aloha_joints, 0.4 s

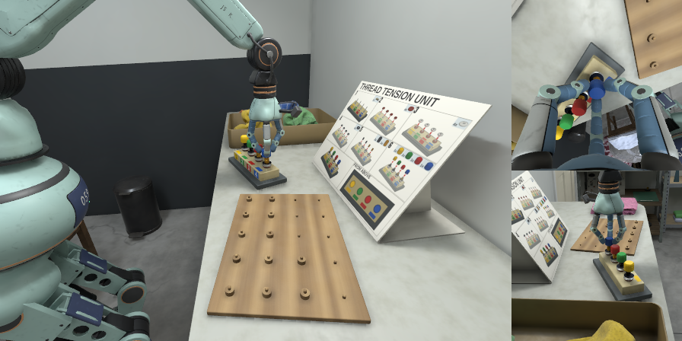R joints 8 41 85 2 46 165, 548 -77 864, 0 1 -100, -99 -10 0, 26, tips 0 -21 146, 18 10 146, -18 10 147. Torso joints 272. Camera 237 -686 1118, 37 83 -43, 90 -43 -5
[0.137, 0.723, 1.487, 0.036, 0.797, 2.876, 0.18, 0.000, -0.021, 0.146, 0.018, 0.010, 0.146, -0.018, 0.010, 0.147, 0.272]

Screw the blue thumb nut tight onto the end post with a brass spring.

[0.135, 0.725, 1.484, 0.026, 0.801, 2.033, 0.22, 0.000, -0.023, 0.146, 0.020, 0.011, 0.146, -0.020, 0.011, 0.147, 0.272]
